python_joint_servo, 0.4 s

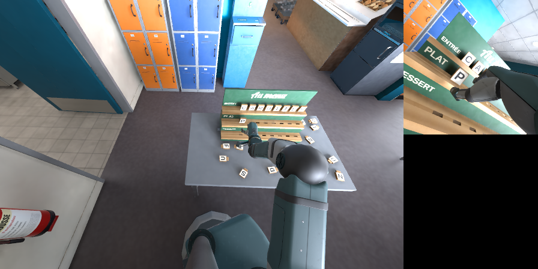R joints -58 59 96 -47 3, 421 606 107, 27 50 -82, 48 67 57, 0, tips 51 35 120, 21 42 64, 4 53 123. Torso joints 710. Base. Head 70 58. Camera -36 239 828, 18 50 -84, 94 -34 0
arm.servo_j([-1.009, 1.025, 1.680, -0.818, 0.059])
arm.gripper.move(0.000)
arm.move_thumb(0.051, 0.035, 0.120)
arm.move_index(0.021, 0.042, 0.064)
arm.move_middle(0.004, 0.053, 0.123)
torso.move(0.710)
base.move(0.000, 0.000, 0.000)
head.move(1.220, 1.005)

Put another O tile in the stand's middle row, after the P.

arm.servo_j([-0.889, 0.845, 1.880, -0.535, 0.116])
arm.move_thumb(0.053, 0.044, 0.117)
head.move(1.218, 1.005)
